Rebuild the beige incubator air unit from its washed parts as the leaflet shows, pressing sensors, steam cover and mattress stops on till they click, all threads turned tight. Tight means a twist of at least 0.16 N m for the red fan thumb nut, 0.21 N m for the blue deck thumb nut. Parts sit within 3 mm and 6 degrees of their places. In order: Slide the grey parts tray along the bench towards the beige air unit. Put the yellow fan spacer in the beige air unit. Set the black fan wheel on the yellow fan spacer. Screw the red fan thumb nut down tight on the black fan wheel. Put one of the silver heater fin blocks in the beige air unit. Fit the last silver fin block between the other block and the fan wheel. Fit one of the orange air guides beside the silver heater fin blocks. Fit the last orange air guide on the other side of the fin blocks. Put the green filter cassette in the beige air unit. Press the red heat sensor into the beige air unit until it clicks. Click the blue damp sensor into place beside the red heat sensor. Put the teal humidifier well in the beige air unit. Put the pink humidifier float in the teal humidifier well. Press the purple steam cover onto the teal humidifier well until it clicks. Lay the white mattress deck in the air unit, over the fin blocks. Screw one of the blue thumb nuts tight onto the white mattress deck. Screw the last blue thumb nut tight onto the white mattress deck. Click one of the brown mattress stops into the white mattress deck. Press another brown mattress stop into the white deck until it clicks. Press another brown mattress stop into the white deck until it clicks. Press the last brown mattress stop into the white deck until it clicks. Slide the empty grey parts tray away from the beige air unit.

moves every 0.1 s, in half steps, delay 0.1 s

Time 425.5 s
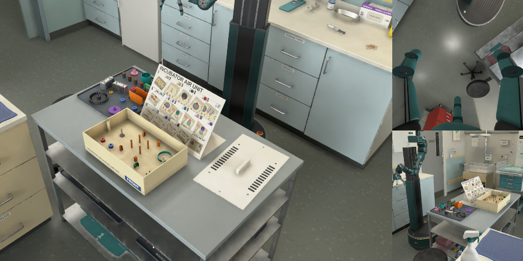C540 R473770868500600500461500408148t500416653i573542653m427542653e521738825

hold
R500496498500496500500
R497490492500490500500
R492494487502482500500
R488504479502474500500
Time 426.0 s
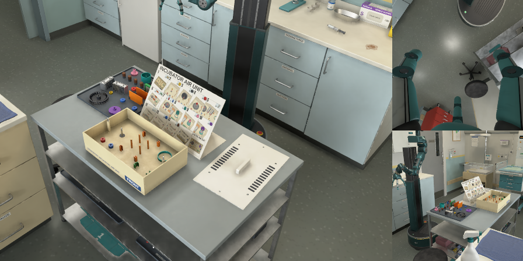C540 R472769867500600500467500406148t500416653i573542653m427542653e521738824

R485512475502466500500
R485512473502462502500
R485512473502462502500
R487514471502462502500
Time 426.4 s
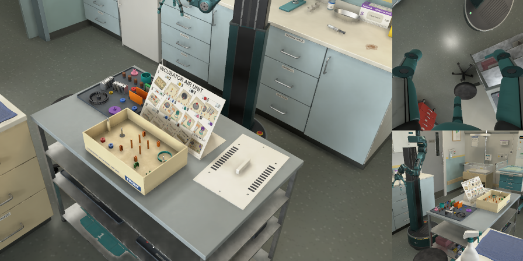C540 R469771862500600502489502401148t500416653i573542653m427542653e523741821

R487514471502462502500
R487514471502462502500
R487514471502462500500
R487514473502462500500
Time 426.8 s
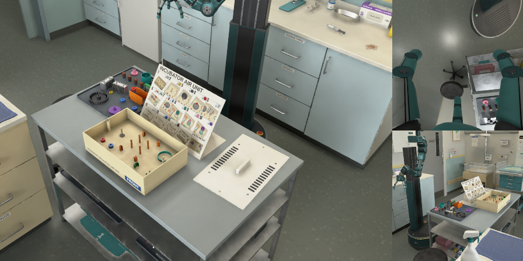C540 R466774856498600503519504402148t500416653i573542653m427542653e527745816

R487514471502462502500
R489514471500462502500
R489514471500462502500
R489514473502462502500
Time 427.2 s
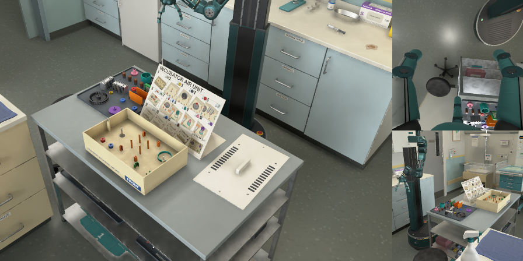C540 R464777851497600503542504409148t500416653i573542653m427542653e530747814

R489514471502462500500
R489516471502462500500
R489514473502464502500
R491514473502466502500
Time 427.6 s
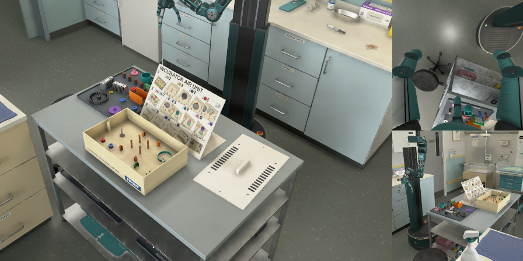C540 R461780845496600504565506424148t500416653i573542653m427542653e533749812

R494516479500474502500
R496524486500482500500
R499524494
R500512498500496500500
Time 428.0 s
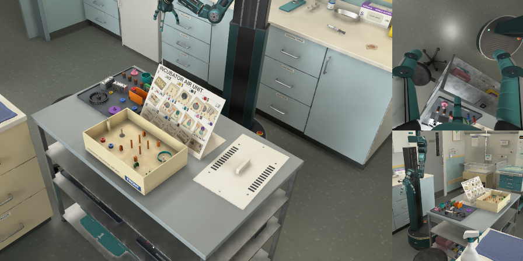C540 R460784841495600504577507436148t500416653i573542653m427542653e536751811

hold
hold
hold
B500500502
B500500509
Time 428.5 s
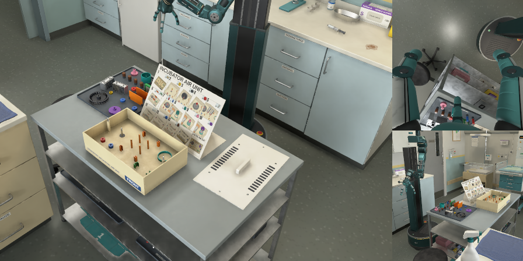C540 R460785841494600504577507437148t500416653i573542653m427542653e536751810

B500500519
B500500529
R500500496 B500500538
B500500547
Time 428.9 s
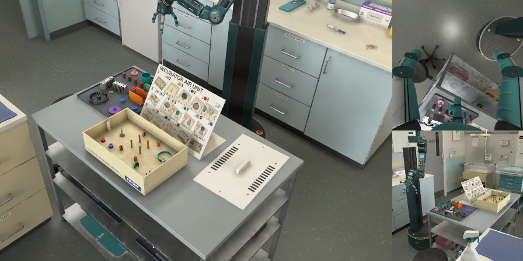C540 R459785834494600504581507441148t500416653i573542653m427542653e537751809

B500500555
B500500562
B500500568
B500500574
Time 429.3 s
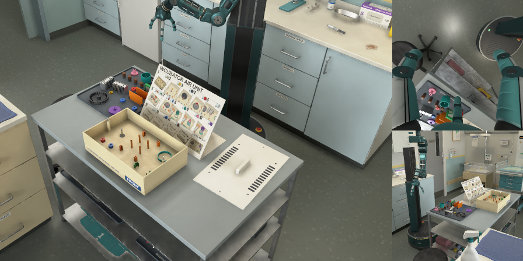C540 R458785814494600503589507455148t500416653i573542653m427542653e539751802

B500500579
R502500498 B500500583
B500500585
B500500586
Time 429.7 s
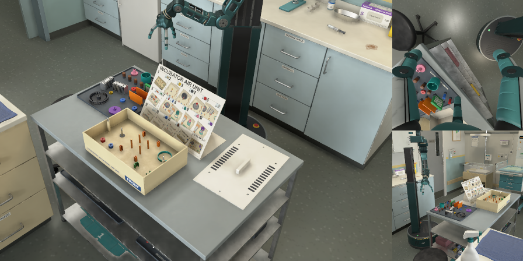C540 R462785786493600502597507476148t500416653i573542653m427542653e543751793

B500500587
B500500587
B500500585
B500500581
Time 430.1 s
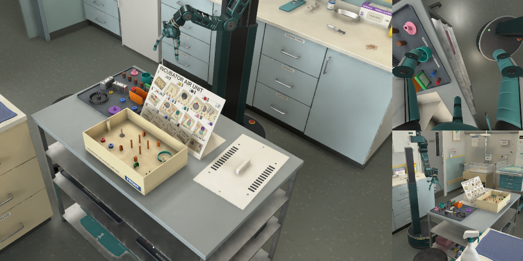C540 R476785755493600500600507503148t500416653i573542653m427542653e553751783

B500500578
B500500572
B500500566
B500500560
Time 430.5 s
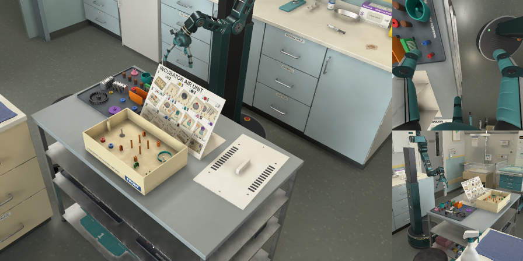C540 R489785736493600498597507522148t500416653i573542653m427542653e559751779

B500500553
R498500502 B500500544
B500500535
B500500526
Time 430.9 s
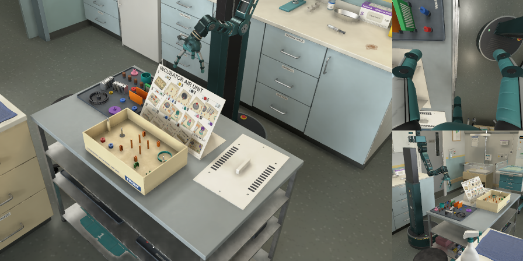C540 R502785724493600497593507536148t500416653i573542653m427542653e566751776

B500500517
R498500500
B503500501
B508500499
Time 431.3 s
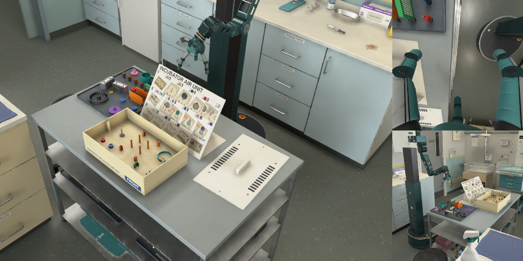C540 R506785721494600497592507540148t500416653i573542653m427542653e568751775

B514500499
B520500499
B526500500
B531500500
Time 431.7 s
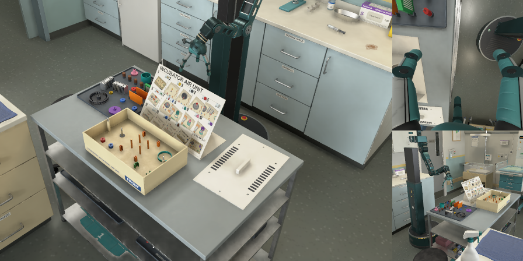C540 R509785717494600497592507539148t500416653i573542653m427542653e571751772

B537500500
B542500500
B547500500
B551500500
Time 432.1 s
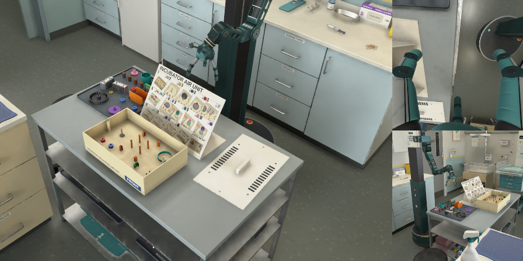C540 R519785705494600497592507539148t500416653i573542653m427542653e580751760

B556500500
B560500500
B564500500
B567500500
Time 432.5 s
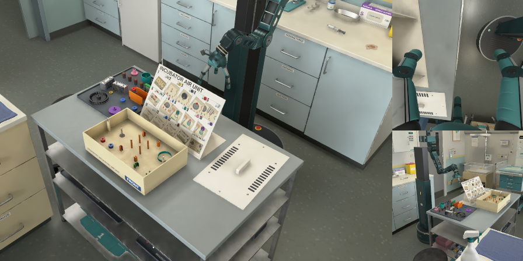C540 R534785687494600497592507539148t500416653i573542653m427542653e594751743

B571500500
B573500500
B575500500
B577500500
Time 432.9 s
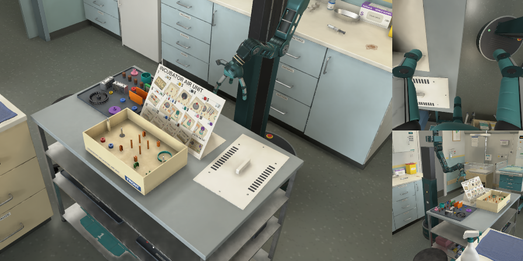C540 R555785661494600497592507539148t500416653i573542653m427542653e618751715

B577500500
B578500501
B579500501
B579500500
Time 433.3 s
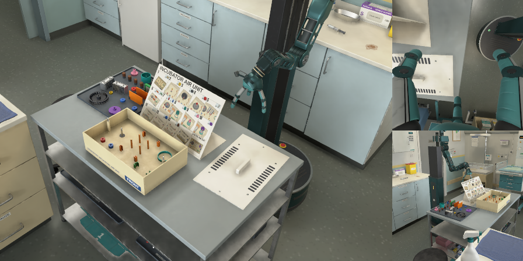C540 R573785640494600497592507540148t500416653i573542653m427542653e633751697

B578500500
B577500500
B577500500
B574500500
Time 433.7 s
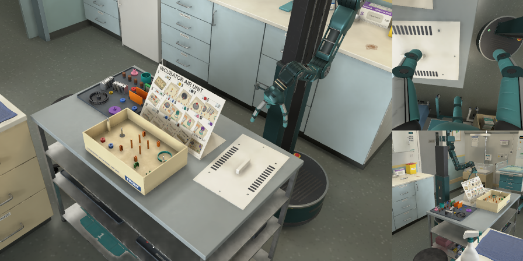C540 R596785612494600497592507540148t500416653i573542653m427542653e659751666

B571500500
B568500500
R498498502 B566500500
B562500500
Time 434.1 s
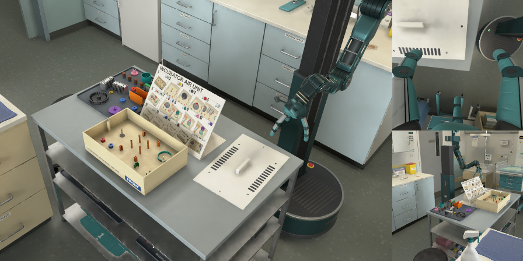C540 R613785593494600497592507540148t500416653i573542653m427542653e672751649

B558500500
B554500500
B549500500
B544500500
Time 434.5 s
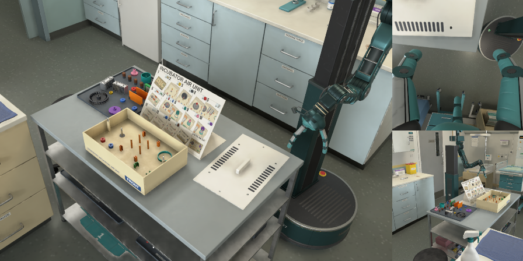C540 R628785574494600497592507540148t500416653i573542653m427542653e688751631

B539500500
B534500500
B528500500
B522500500
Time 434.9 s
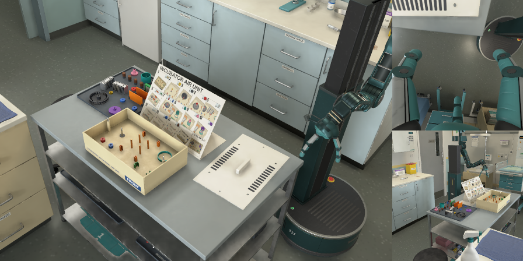C540 R638785563494600497592507540148t500416653i573542653m427542653e698751618

B516500500
B511500500
hold
B503500497
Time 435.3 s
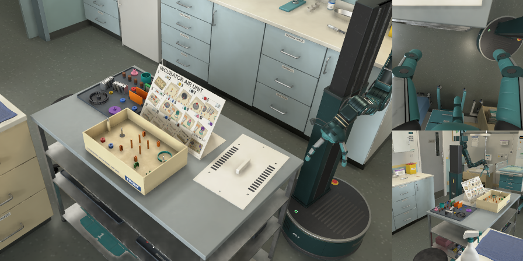C540 R642785558494600497592507540148t500416653i573542653m427542653e703751612

B506500491
B513500482
B519500474
R504502496 B524499466
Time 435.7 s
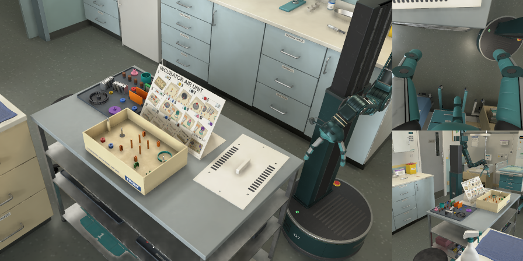C540 R640785558494600497593507536148t500416653i573542653m427542653e704751609

B529499458
R500500500 B535499452
R498500502500502500500 B540498447
B544498439
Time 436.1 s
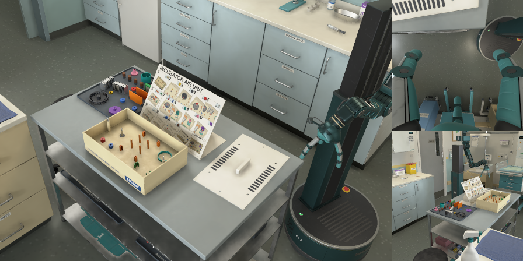C540 R636785558493600498597507523148t500416653i573542653m427542653e707751600

B547497433
B551497429
B554496425
B558496422
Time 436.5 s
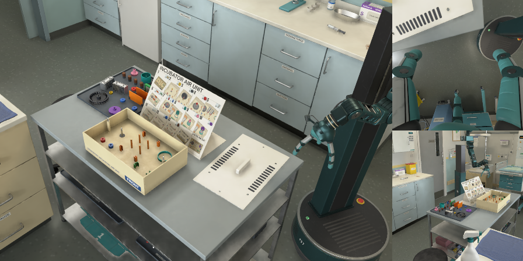C540 R631785559493600499600507505148t500416653i573542653m427542653e707751590

B561495417
R498500498 B562495416
B563495413
B564495413
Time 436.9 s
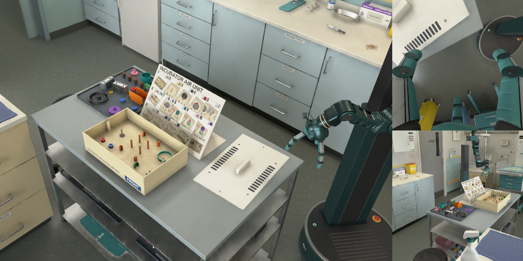C540 R624785561493600501598507482148t500416653i573542653m427542653e706751574

B565494411
B564494411
B564494414
B563495416
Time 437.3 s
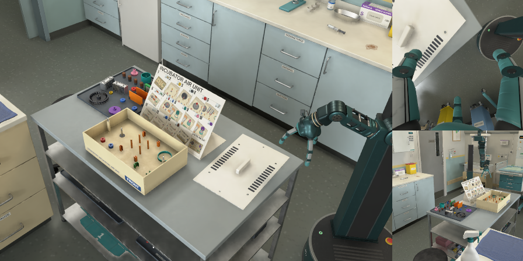C540 R617785566494600503589507454148t500416653i573542653m427542653e698751553

B561495418
B559495419
B556495423
B553496428
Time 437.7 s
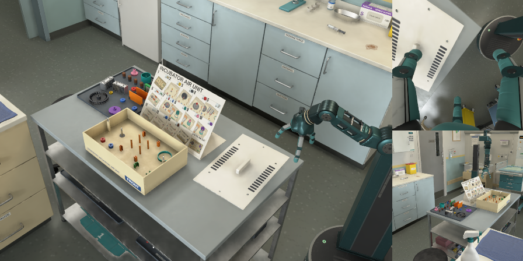C540 R612785571494600504577507437148t500416653i573542653m427542653e690751543

B550496433
B546496438
R500500500 B542497444
B537497452
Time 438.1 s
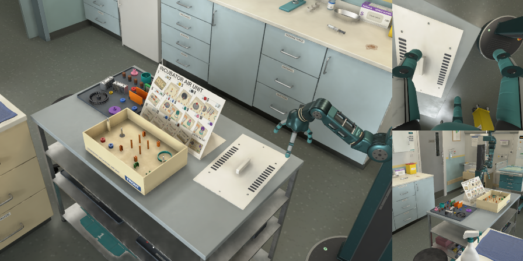C540 R609785576495600505564507423148t500416653i573542653m427542653e680751533

B532498458
B527498465
R502500502 B522498473
B516499481
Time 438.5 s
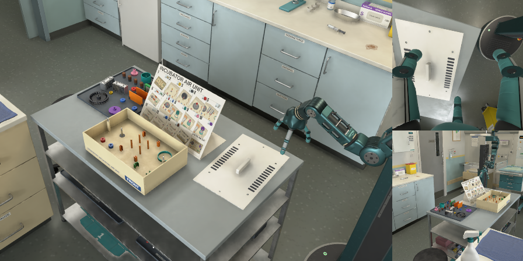C540 R608785579496600506554507416148t500416653i573542653m427542653e672751528

R500500500 B510499488
R500500500500498500500 B505499494
B503499497
B507499498
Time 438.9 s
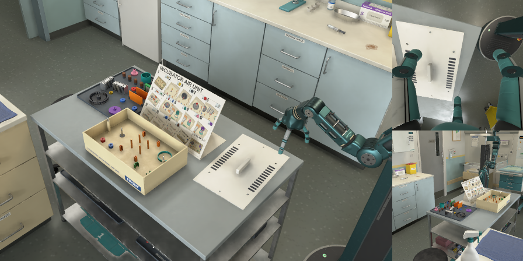C540 R607785579496600506552507415148t500416653i573542653m427542653e669751525

B514499498
B522499501
B529499505
B536500507
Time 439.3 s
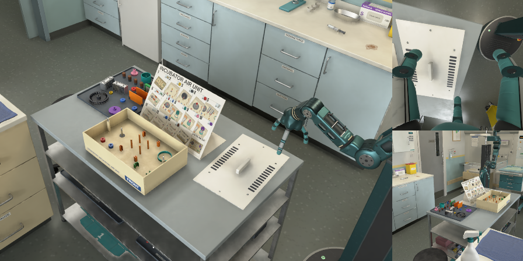C540 R604785577496600506551507414148t500416653i573542653m427542653e666751523

B541500509
B547500509
B552501508
B557501509
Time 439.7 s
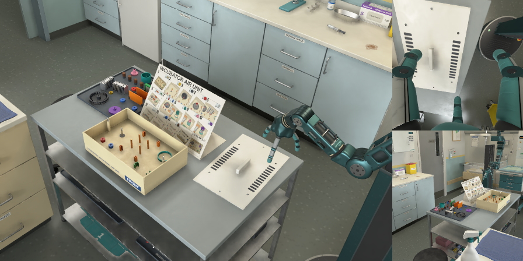C540 R592785564496600506551507414148t500416653i573542653m427542653e655751511

B562501508
B566501506
B570502505
B572502505
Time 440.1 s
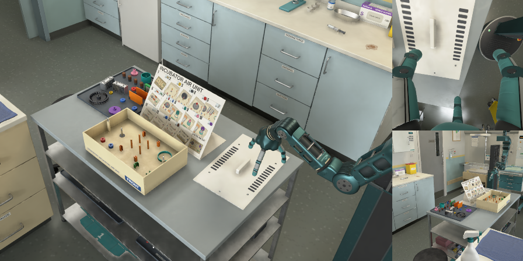C540 R574785544496600506551507414148t500416653i573542653m427542653e638751492

B574502503
B576502501
B577501500
B578501498
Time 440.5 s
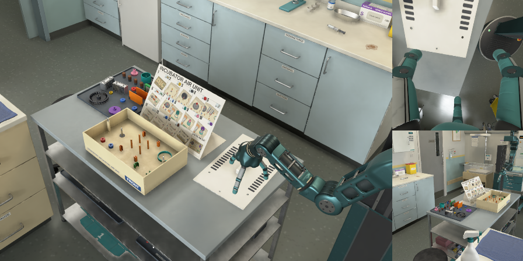C540 R552785520496600506552507415148t500416653i573542653m427542653e617751469

B578501498
B577501499
B576501498
B573501498
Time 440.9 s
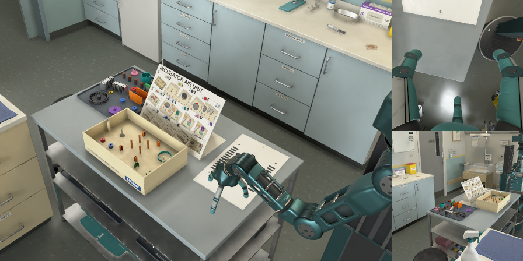C540 R531785497496600506552507415148t500416653i573542653m427542653e596751446

B571501498
B567501498
B563500498
B558500498
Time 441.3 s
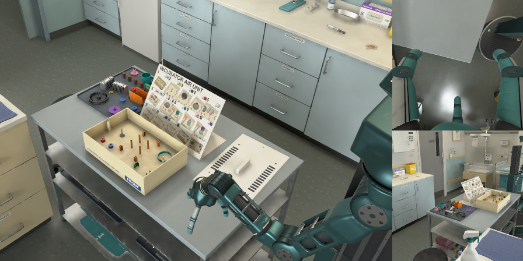C540 R512785475496600506552507415148t500416653i573542653m427542653e576751424

R502498502 B554500499
B549500500
B543500500
B537500500
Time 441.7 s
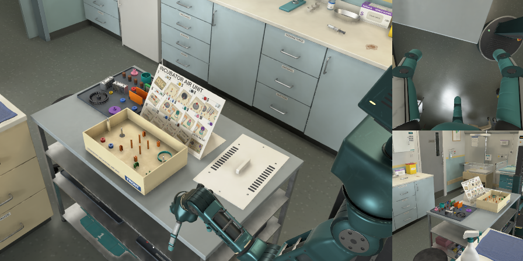C540 R496785458496600506552507415148t500416653i573542653m427542653e558751404

B531500500
B524500500
B517500500
B510500500
